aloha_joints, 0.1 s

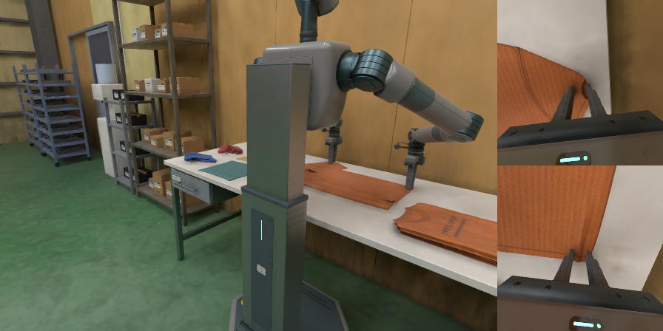R joints 58 34 -82 79 -114 75 -45, 638 -240 815, 0 0 -100, 100 2 0, 30. L joints 70 22 -99 45 87 -65 -63, 747 267 815, 0 1 -100, 100 2 0, 30. Torso joints 851. Base. Camera -895 -688 1356, 65 70 -30, 73 -69 -1
[1.216, 0.378, -1.726, 0.787, 1.521, -1.132, -1.102, 0.23, 1.019, 0.596, -1.433, 1.379, -1.990, 1.308, -0.788, 0.23, 0.851, 0.000, 0.000, 0.000]

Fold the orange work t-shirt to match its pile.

[1.213, 0.391, -1.729, 0.815, 1.514, -1.127, -1.085, 0.19, 1.012, 0.602, -1.436, 1.394, -1.996, 1.304, -0.778, 0.19, 0.850, 0.000, 0.000, 0.000]
